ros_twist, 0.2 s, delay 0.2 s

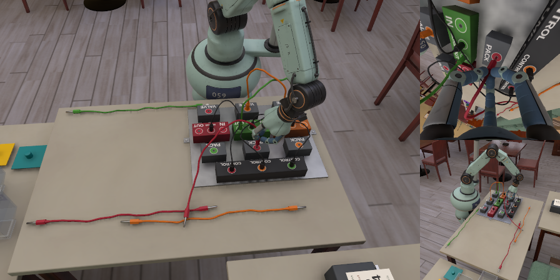R 389 121 113, -22 -33 -92, 97 -18 -17, 8, tips 0 -13 146, 9 5 145, -11 7 146. Base. Camera 1067 -35 884, -65 -1 -76, -3 100 1

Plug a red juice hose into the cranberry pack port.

twist: {linear: {x: -0.002, y: -0.006, z: -0.008}, angular: {x: 0.53, y: -0.35, z: 0.00}}
gripper: {position: 0.017}
thumb: {thumb_x: 0.000, thumb_y: 0.000, thumb_z: 0.000}
index: {index_x: 0.000, index_y: 0.000, index_z: 0.000}
middle: {middle_x: 0.000, middle_y: 0.000, middle_z: 0.000}
cmd_vel: {linear: {x: 0.000, y: 0.000}, angular: {z: 0.00}}
